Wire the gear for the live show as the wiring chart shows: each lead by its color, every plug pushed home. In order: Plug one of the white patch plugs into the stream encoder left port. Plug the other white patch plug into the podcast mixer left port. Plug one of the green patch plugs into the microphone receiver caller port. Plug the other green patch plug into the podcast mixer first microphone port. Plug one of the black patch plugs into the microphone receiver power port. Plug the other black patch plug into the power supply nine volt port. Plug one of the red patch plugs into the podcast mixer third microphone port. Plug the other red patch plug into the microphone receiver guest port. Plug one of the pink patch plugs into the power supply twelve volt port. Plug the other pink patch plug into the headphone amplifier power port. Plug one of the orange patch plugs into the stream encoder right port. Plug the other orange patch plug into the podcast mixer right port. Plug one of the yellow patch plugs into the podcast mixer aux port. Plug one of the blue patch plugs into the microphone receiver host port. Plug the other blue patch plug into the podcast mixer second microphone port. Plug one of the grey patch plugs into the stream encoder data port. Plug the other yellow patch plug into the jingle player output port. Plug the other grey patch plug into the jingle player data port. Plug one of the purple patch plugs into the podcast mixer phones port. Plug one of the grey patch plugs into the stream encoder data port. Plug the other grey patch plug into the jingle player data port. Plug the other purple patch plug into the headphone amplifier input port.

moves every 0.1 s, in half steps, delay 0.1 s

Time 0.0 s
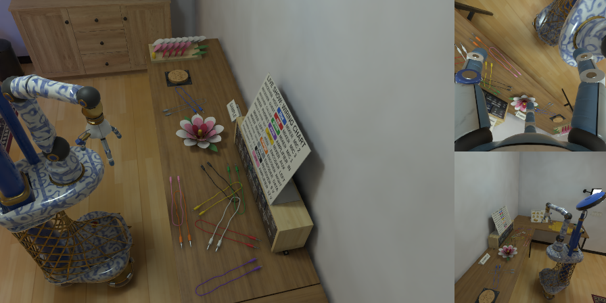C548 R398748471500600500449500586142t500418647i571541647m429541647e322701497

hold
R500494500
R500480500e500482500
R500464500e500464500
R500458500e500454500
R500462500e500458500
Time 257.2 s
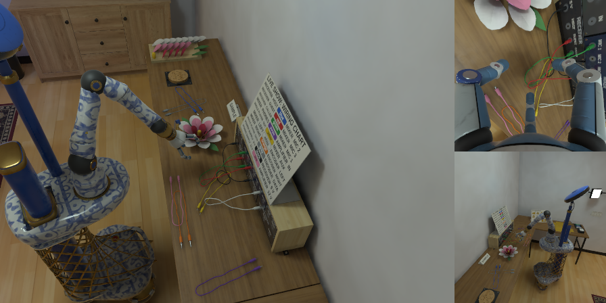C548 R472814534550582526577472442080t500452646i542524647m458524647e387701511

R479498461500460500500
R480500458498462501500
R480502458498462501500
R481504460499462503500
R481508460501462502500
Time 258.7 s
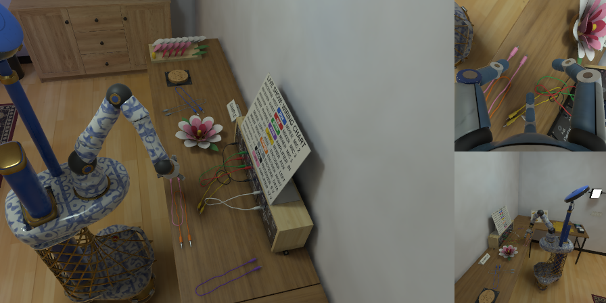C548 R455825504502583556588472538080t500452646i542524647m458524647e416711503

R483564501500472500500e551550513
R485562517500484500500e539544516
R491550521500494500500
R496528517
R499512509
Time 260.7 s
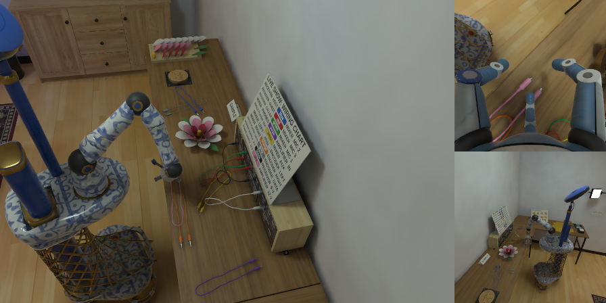C548 R445845517476581553584490554080t500452646i542524647m458524647e426726513

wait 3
R500502500
R500506500e503510507
R500510500
R500512500
R500512500
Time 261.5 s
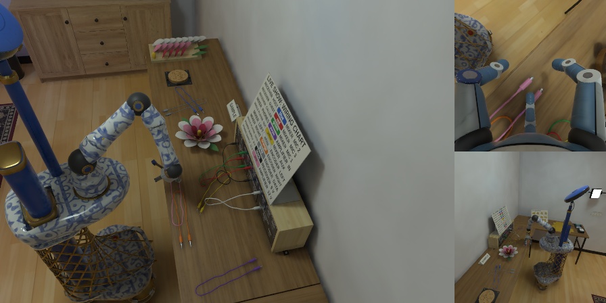C548 R445846517476581553584490554080t500452646i542524647m458524647e427728514

R500512500
R500512500
R500498500
hold
hold
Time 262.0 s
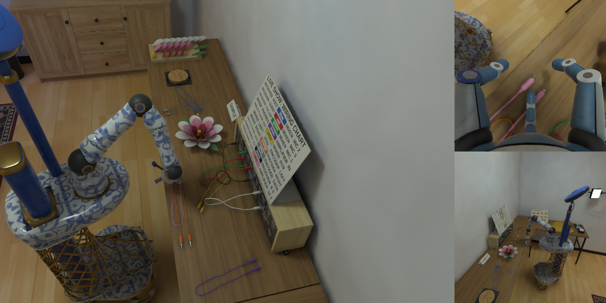C548 R445847517476581553584489554080t500452646i542524647m459524647e427728514

hold
hold
hold
R512500502
R524500505501498502500
R533500506
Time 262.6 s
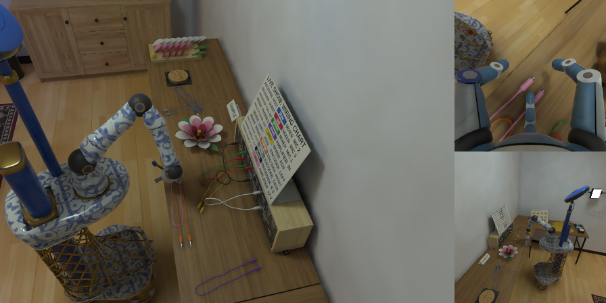C548 R447847518475581553583490554080t500452646i542524647m458524647e428729514

R533500506
R530498505
R526500504
R516500502
hold
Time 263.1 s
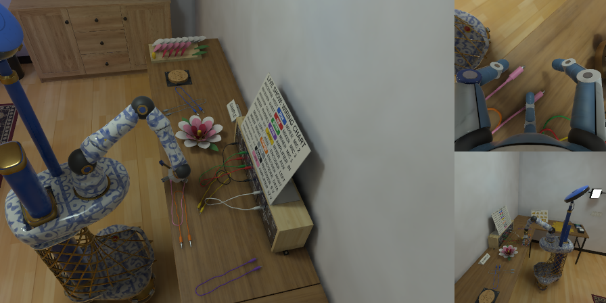C548 R454847519474581553583490555079t500452646i542524647m459524647e430732514

hold
R500500500
hold
R500498500499500498500t500503500i498499500m502499500
R496496495501500493500t500508495i493496495m507496494
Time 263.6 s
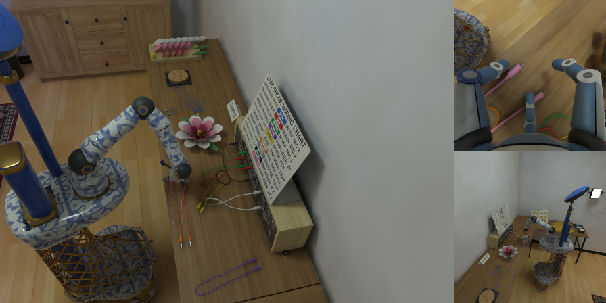C548 R455847519475581553583490555080t500452646i542524647m459524647e430732514

R489492489502500488500t500511491i490494491m510494490
R487490486503500486500t500512488i489494488m511494487
R487490486503500486500t500512491i489494491m510494491
R488496488502500488500i490494494m510494495
R489502489500498489500i491495498m509495499e494492500
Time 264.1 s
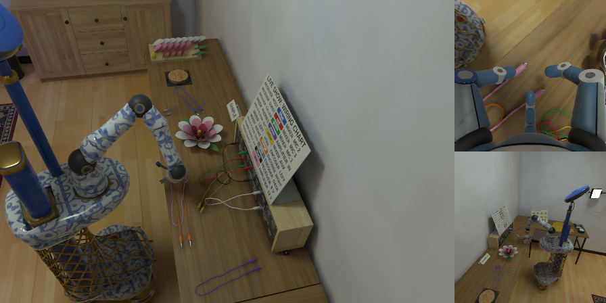C548 R452845516484582555582480554045t500470634i527516634m473515633e427726511

R490504491500498489500t500502499i495497499m505497499e496498502
R491506493502500490500t500503500i496498500m503498500
R492508492501500493500t500505500i498499500
R495510493500500496500t500500499i495497498m504498498
R497510497500500496500t500502500i499500500m501500500
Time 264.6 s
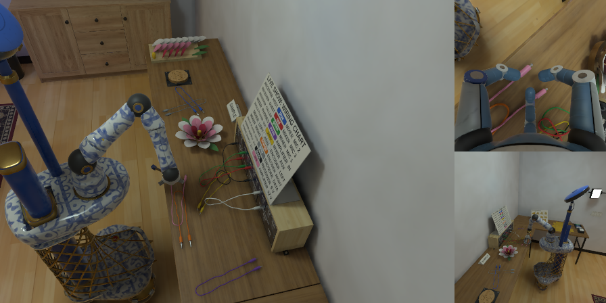C548 R450847514490583555579473555030t500476633i519511633m481511633e427726511

R497512499t500502499i497498499m503498499
R499514498t500507497i494496496m507496496
R500514500t500501500i501500500m500499500
R500514500t500500501i504502501m497502501
R500512500i505503503m495503503
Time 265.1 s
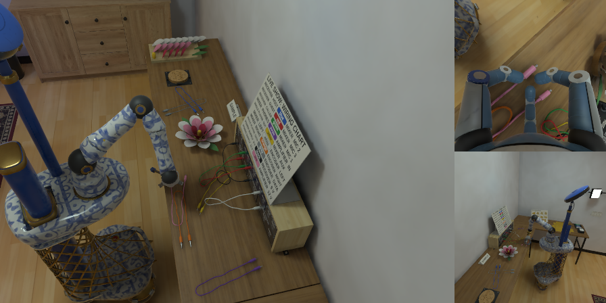C548 R450851514491583556579472555021t500479631i515509631m485508630e429729511

R500508500
hold
hold
hold
R500502500
R500506500
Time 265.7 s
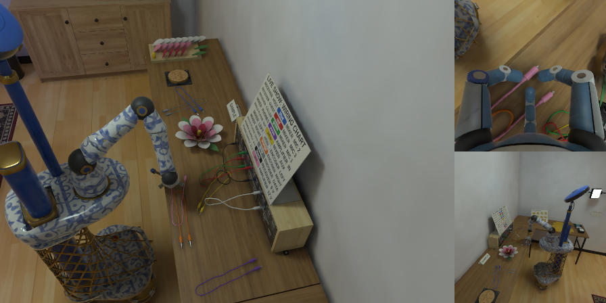C548 R450852514491583556579472555027t500478632i519511633m481511633e430730511

R500508500
R500508500
R500508500
R499510498
R501510497
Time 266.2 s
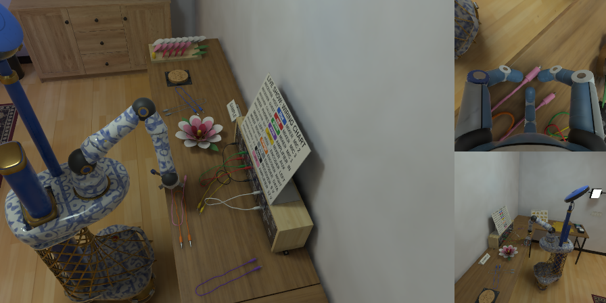C548 R450854514491583556579472555027t500478632i519511633m481511633e431731511

R500500500t500499501
hold
Rt500498501
R500500500
hold
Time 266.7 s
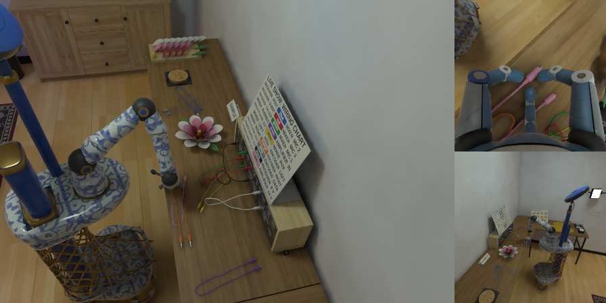C548 R450854514491583555579472555027t500478632i519511633m481511633e431731511

Rt500498501
Rt500503501i497498500m503498500
R500504500t500505500i495498500m504497500
R502506499i495497500m505497500
R502508499t500504500i495497500m505497500
R503508501t500504501i495497500m505497500
Ri495497500m505497500
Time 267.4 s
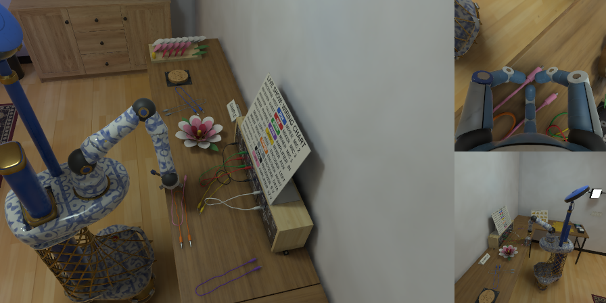C548 R449855513491583555579473555015t500484632i513508633m487508633e431732511

R503508503t500504501i495497500m504497500
Rt500505500i499500500m505497500
R501510502t500505500m505497500
Rt500501499i499499499m501499499
Rt500504497i493496496m505496495
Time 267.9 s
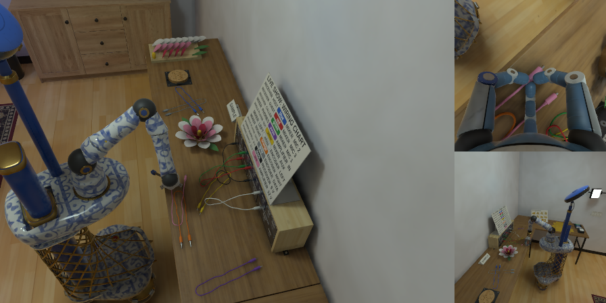C548 R450855513491583556579472554007t500489633i512508633m492506634e432732511

Rm506496495
hold
R499504503i494496498
R499498503
R499490503
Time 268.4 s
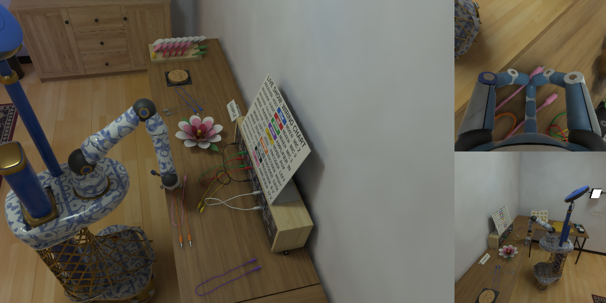C548 R450855513491583555579472555004t500489633i509505630m492506633e432732511

R501482502
R500474500t500505497i496498498m506495495
R500466500i496498498m507495495
R500458500t500506496i496498498m508494494
R500450500m509493493
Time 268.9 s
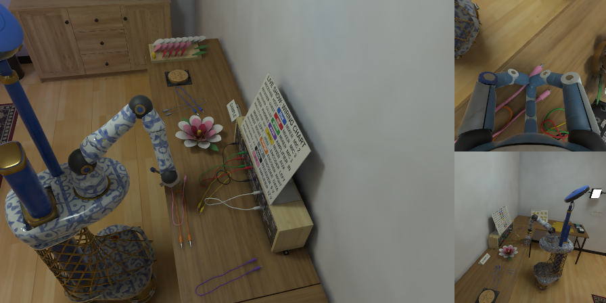C548 R450847514491583556579472555001t500490633i506503630m492506633e427725510

R500442500t500507496i495497497
R498438501t500507495i495497496m510492492e458456494
R499440498t500508495i494497496m511492491e461460495
R500448500t500509494i493496495m512491490
R500462500
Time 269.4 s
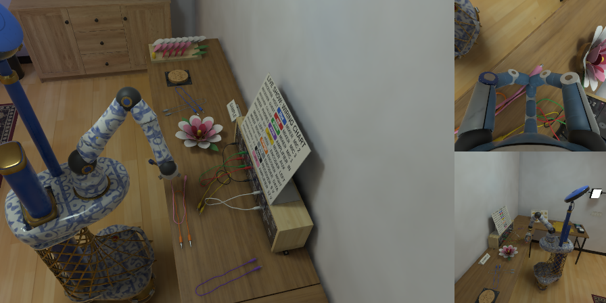C548 R450832513492583555579471554001t500490633i505503630m493506634e417714507

R500478500t500508495i494497496m511492491
R500490500
R500496500
hold
hold
hold
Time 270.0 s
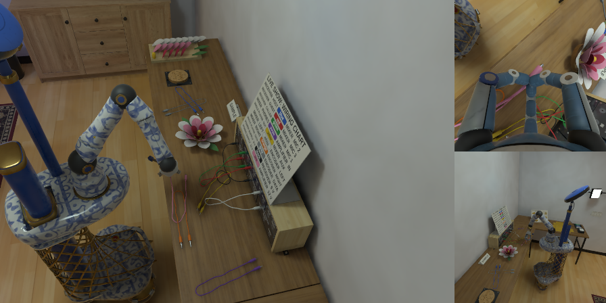C548 R450829513491583556579472555001t500491633i505503630m493506634e415712507

R512490497502506499500
R525480492503514501500
R539466486503524501500
R549458482503532501500
R555454481504536500500
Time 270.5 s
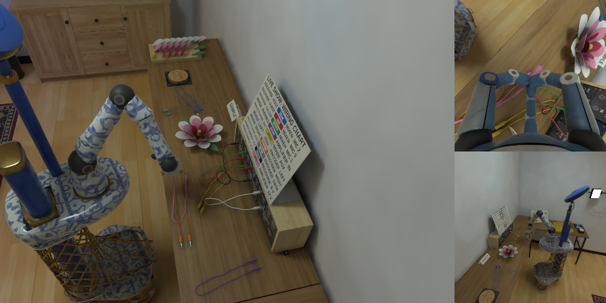C548 R457823511500582558587471541001t500491633i505503630m493506634e413709504

R559454480504536498500
R559456480504536498500
R561458479504538498500e487492495
R561464479504538498500
R559470480504538498500t500509494i493496495m512491490
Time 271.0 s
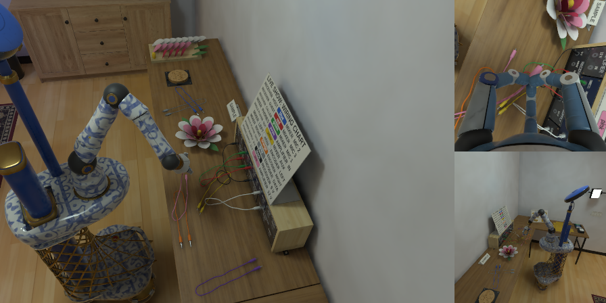C548 R474812505520580557595470509001t500491633i505503630m493506634e410706501

R559474480506538498500t500508495m511491491
R561480479506538498500t500509493i492496494m513491489
R561484479503538497500t500510493i491495493m514490488
R559492480503538497500t500511492i490494492m515489487
R559498480503538497500
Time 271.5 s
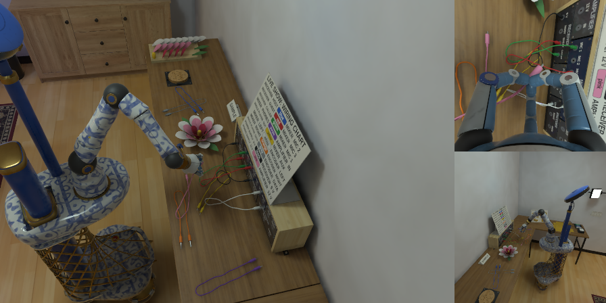C548 R490807500540577550592469476001t500491633i505503630m493506634e411707501

R561504479503538497500
R559508480502538495500e517518521
R558514478500538496500
R559520480500540496500
R561524479502540495500
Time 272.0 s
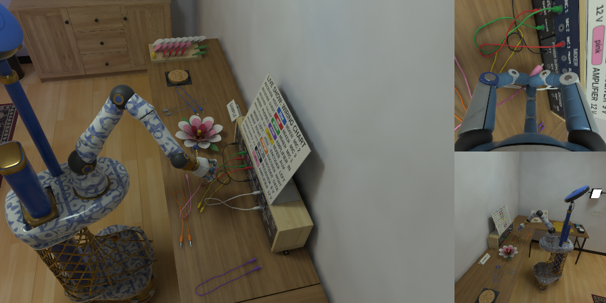C548 R506809493556575535577467445000t500491633i505503630m493506634e416712505

R559526480502538495500
R559530482500536496500
R562544487500532496500
R562560493498526496500
R558568499499516498500
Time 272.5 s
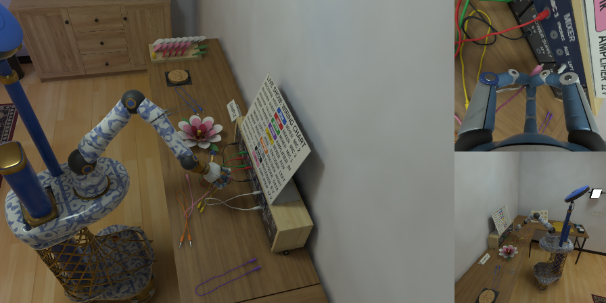C548 R523820489566573517556466425000t500491633i505503630m493506634e426724510

R550566505499508498500
R544566507499504498500
R541564509
R537564511
R537560511
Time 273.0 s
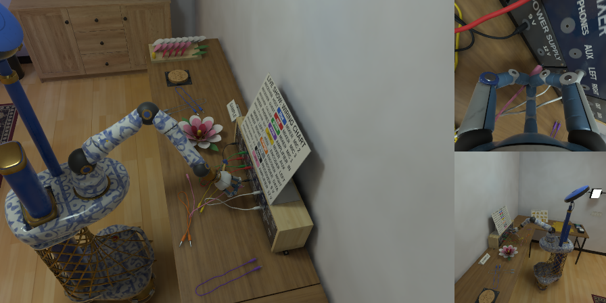C548 R535836490567573514553466422000t500491633i505503630m493506634e436740511

R530552509
R522540506
R512522504
Ri491495493m514490488
Rt500509494i493496495m512491490
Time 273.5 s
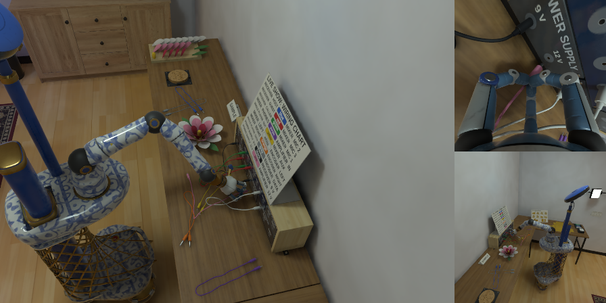C548 R540845492568572514553466423000t500491633i505503630m493506634e440748511

hold
R501500502
R505500502501500502500
R509498501499502503500
R511498500500502504500
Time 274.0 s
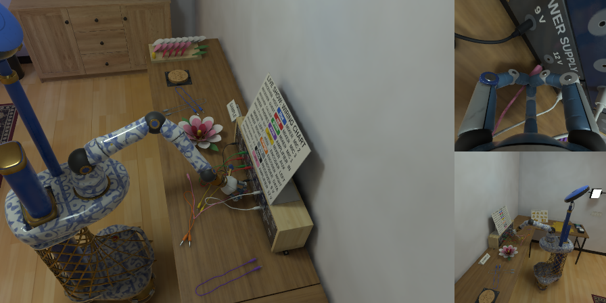C548 R541845492567573514553466422001t500491634i505503631m493506634e441748510

R512498502500502504500
R512498502500502504500
R512498502497502503500
R512500502499502503500
R510500502
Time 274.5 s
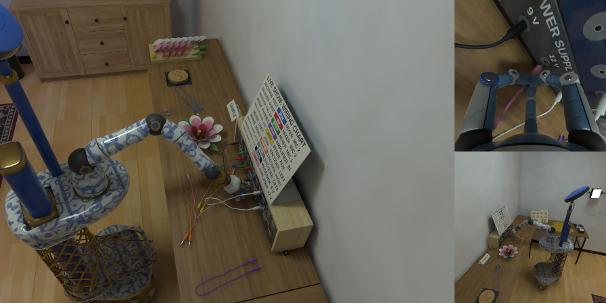C548 R544845493565575512553467422001t500491634i505503631m493506634e442749508

R506500500500500500500
R506500500
R506502500
R507502501
R507500501
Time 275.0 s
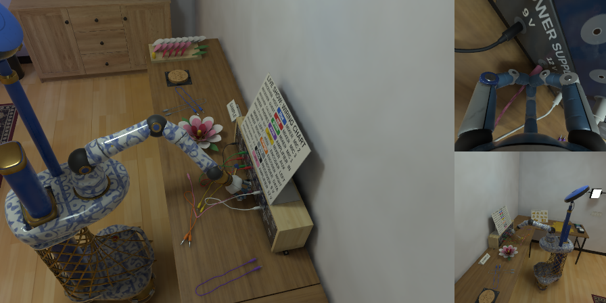C548 R546845493565575512553467422001t500491634i505503631m493506634e443750507

R508498503
R508498503t500510492i491495493m514490488
R510498502t500511492i490495492m515490487
R512500502t500512491i490494491m516489486
R512500504
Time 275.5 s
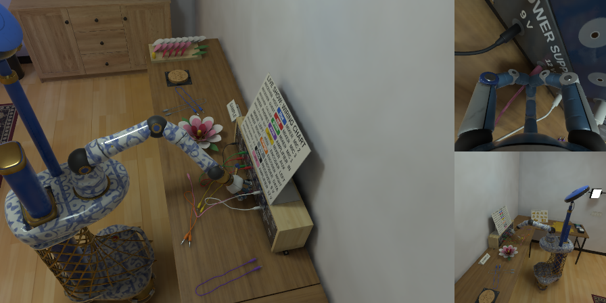C548 R547845493564576512553467422000t500491633i505503630m493506634e443751507

R515500505
R515500505
R515500505
R512500504
R514500503
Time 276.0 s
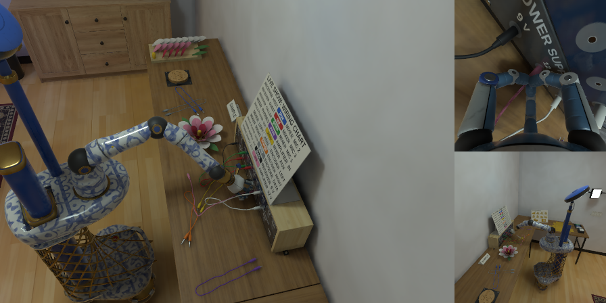C548 R548845493564576512553467422000t500490633i505502630m492506634e443752507

hold
hold
R505502502t500512492i490495493m515490487
R498502501t500503500i499500501m506495496
R498502501t500481511i519511513m485508509
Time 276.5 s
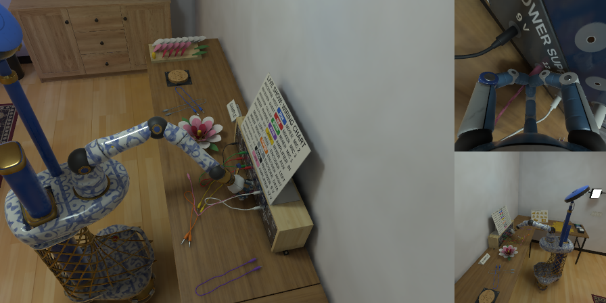C548 R548845493565575512553467422001t500490634i505502631m492506634e443752507

R496500500t500469513i533520516m469517512
R483492496t500464510i535521513m464520511e491488510
R471482493t500478503i530518507m477513504
R454452489500500504500i523514503
R440432486499500509500m498501500
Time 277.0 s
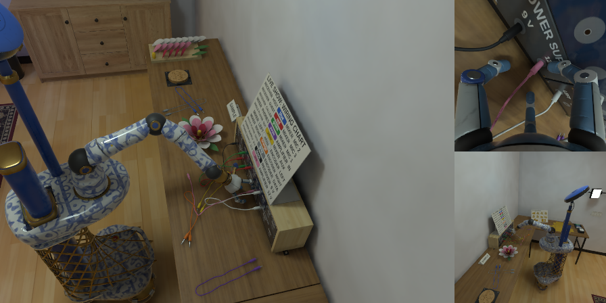C548 R542840492564576512553467422080t500453647i543525647m459524646e440745509

R434418482498500512500t500499500i501500500
R433414485496498512500i496497499
R428416489496490512500i495497500
R429424495498480512500i497498500e448430494
R440446501499470507500
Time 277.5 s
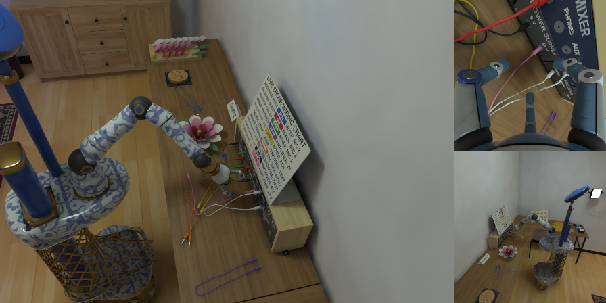C548 R522818489556581516563471428081t500452647i542524647m458524647e426723508

R454472509498464505500
R462486512499460503500
R464490513501460502500
R464492513501460502500
R464496513501460502500
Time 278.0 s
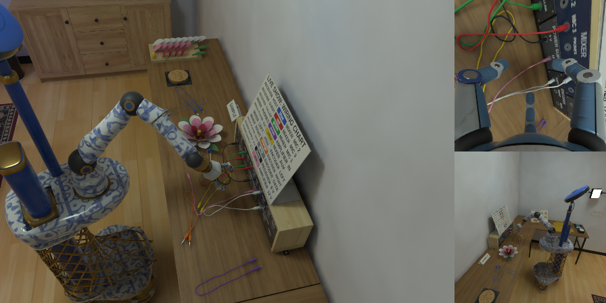C548 R513815492547582532583471451080t500452647i542524647m458524647e423717502

R465496515500460500500
R465498515500460500500
R464502513501460502500e507502491
R467504514501460502500
R467508514500460500500
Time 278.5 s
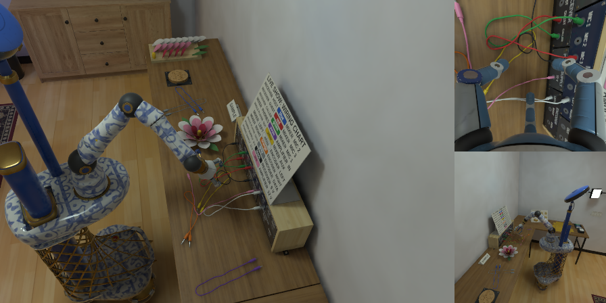C548 R504815497533582546594471483080t500452647i542524647m458524647e424716499

R466510512500462500500
R464512513501462502500
R466514512501460502500
R467518514500460500500
R466520512500460500500
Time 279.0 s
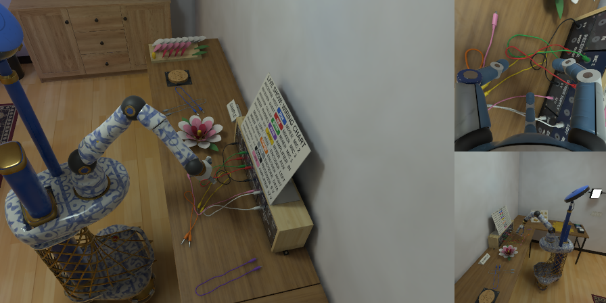C548 R494818500515582555594471517080t500452647i542524647m458524647e427718496

R464522513500462500500
R465524515500462500500
R467524514498462501500e516520508
R467526514499460503500e517524510
R465532515501460502500e517524510
